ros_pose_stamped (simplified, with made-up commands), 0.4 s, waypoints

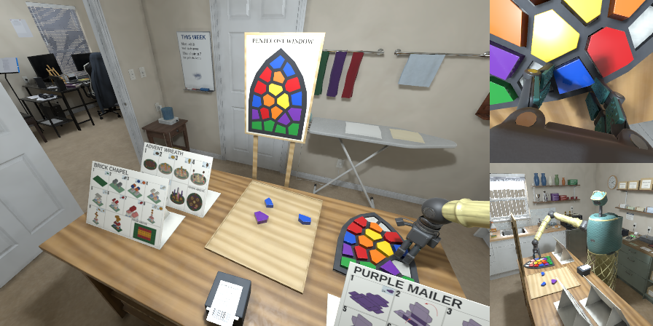R 604 -643 897, 0 1 -100, 57 -82 -1, 69. Base. Head 0 33. Camera 139 -2 1627, 83 0 -55, 0 -100 0
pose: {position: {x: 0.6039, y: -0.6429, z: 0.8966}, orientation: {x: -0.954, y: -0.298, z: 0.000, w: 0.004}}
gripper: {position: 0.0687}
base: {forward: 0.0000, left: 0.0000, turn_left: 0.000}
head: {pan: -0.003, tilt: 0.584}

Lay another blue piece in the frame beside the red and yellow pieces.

pose: {position: {x: 0.6044, y: -0.6433, z: 0.8944}, orientation: {x: -0.955, y: -0.297, z: -0.003, w: 0.003}}
gripper: {position: 0.0840}
base: {forward: 0.0001, left: 0.0001, turn_left: -0.001}
head: {pan: -0.001, tilt: 0.584}
